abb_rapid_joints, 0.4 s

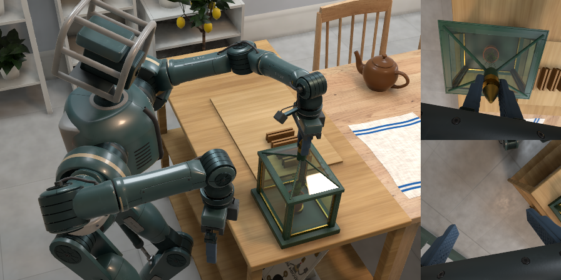R joints -13 128 31 104 -51 93 -150, 380 -330 334, 0 0 -100, 0 100 0, 110. L joints 105 15 -86 63 -81 104 -109, 547 78 271, 0 0 -100, -36 93 0, 25. Torso joints 350. Base. Camera 522 -1129 1321, -14 74 -66, 98 19 0
T_ROB_R: MoveAbsJ [-13.2,128.4,30.9,103.9,-50.6,92.5,-150.1], vmax, fine, tool0;
T_ROB_R: g_MoveTo 110.0;
T_ROB_L: MoveAbsJ [104.8,14.5,-85.5,62.8,-80.7,103.7,-108.9], vmax, fine, tool0;
T_ROB_L: g_MoveTo 24.5;
Set_torso [350.4];
Set_base [0.0,0.0,0.0];

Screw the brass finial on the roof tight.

T_ROB_L: MoveAbsJ [104.7,14.5,-85.5,62.8,-80.8,103.7,-109.4], vmax, fine, tool0;
T_ROB_L: g_MoveTo 43.5;
